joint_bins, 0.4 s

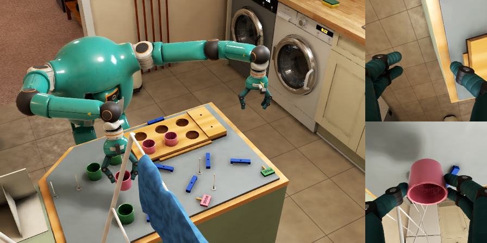R joints 134 47 -88 74 89 -81 -25, 678 -95 132, 35 -6 -93, 16 99 -1, 49, tips 0 -33 145, 12 33 147, -12 33 147. L joints 105 84 -50 57 -93 110 -110, 565 526 152, 1 -2 -100, -33 -94 1, 70, tips 0 44 145, 12 -43 146, -12 -43 146. Torso joints 340. Base. Camera 1627 -313 1120, -71 34 -62, 45 89 -2

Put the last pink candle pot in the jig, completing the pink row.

136 106 131 144 133 133 133 68 128 128 128 128 128 128 128 128 128 128 128 128 127 128 127 127 142 128 128 128 128 128 128 128 128 128 129 128 128 128
